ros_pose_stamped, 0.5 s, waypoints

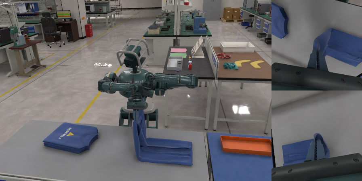R 564 104 1098, 46 2 -89, 0 -100 -3, 3. L 354 109 1100, 25 -24 -94, -1 97 -25, 4. Base. Camera 1802 371 1875, -89 -19 -41, -19 98 -4
right_pose: {position: {x: 0.5637, y: 0.1036, z: 1.0977}, orientation: {x: -0.972, y: 0.006, z: -0.234, w: 0.014}}
right_gripper: {position: 0.0032}
left_pose: {position: {x: 0.3540, y: 0.1095, z: 1.1001}, orientation: {x: -0.020, y: 0.984, z: -0.127, w: 0.125}}
left_gripper: {position: 0.0043}
base: {forward: 0.0000, left: 0.0000, turn_left: 0.000}

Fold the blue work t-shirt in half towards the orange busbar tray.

right_pose: {position: {x: 0.5648, y: 0.1446, z: 1.1020}, orientation: {x: -0.965, y: 0.003, z: -0.261, w: 0.000}}
right_gripper: {position: 0.0059}
left_pose: {position: {x: 0.3551, y: 0.1501, z: 1.1047}, orientation: {x: -0.026, y: 0.977, z: -0.163, w: 0.137}}
left_gripper: {position: 0.0062}
base: {forward: 0.0001, left: 0.0001, turn_left: 0.000}
